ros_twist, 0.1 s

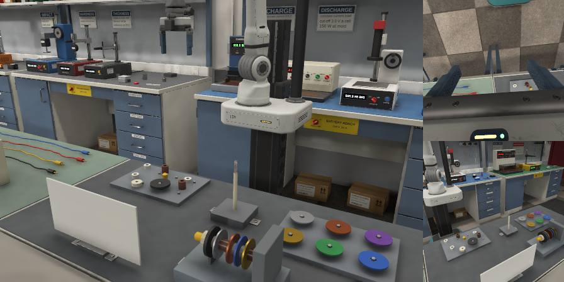R 389 -173 357, 0 0 -100, 0 100 0, 110. Base. Camera 1484 660 466, -80 -50 -32, -53 85 0

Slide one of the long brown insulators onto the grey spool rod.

twist: {linear: {x: 0.004, y: 0.000, z: 0.000}, angular: {x: 0.00, y: 0.00, z: 0.00}}
gripper: {position: 0.110}
cmd_vel: {linear: {x: 0.126, y: 0.005}, angular: {z: 0.12}}
